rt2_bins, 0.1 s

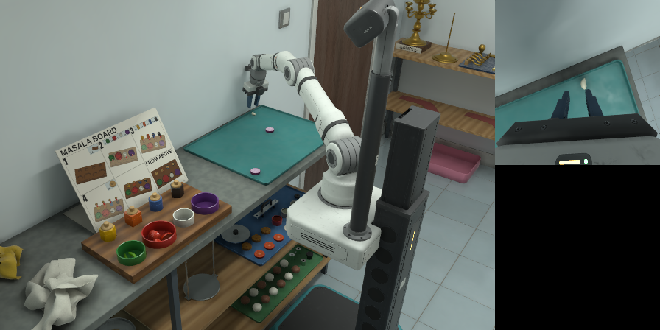R 741 -382 72, 22 -6 -97, -30 -96 0, 30. Base. Camera -558 1335 1043, 52 -68 -52, -79 -61 1

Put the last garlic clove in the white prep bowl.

0 129 126 124 128 128 128 186 128 128 128
